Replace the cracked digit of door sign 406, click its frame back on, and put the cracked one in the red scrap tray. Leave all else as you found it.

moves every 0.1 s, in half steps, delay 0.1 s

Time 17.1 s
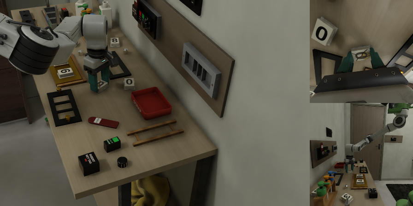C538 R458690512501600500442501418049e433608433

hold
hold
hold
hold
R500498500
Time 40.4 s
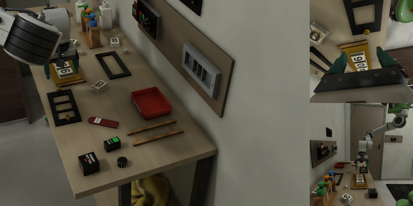C538 R425680512492597521408501460092e437594419

R521504395478502490500e496466452
R519506408481502492500
R514508428485500494500
R510508453489500496500
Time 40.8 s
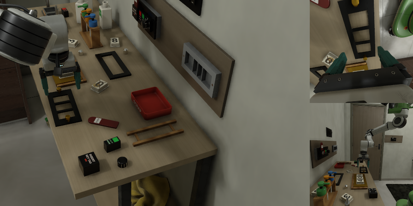C538 R430681490498600506408501462094e436587409

R505508473
R503508486496500498500
R502506492
R499504497498500499500
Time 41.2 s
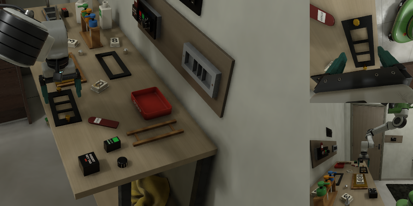C538 R431683483500600501408500462094e435586406

hold
hold
hold
R500508500499502502500
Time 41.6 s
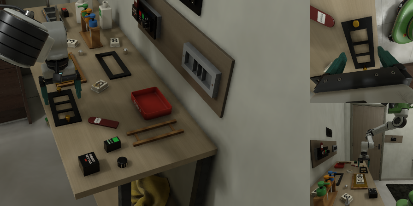C538 R431683483500600500408501462094e435586406

R499518502499504502500
R497528501
R497530501500502500500
R500526500
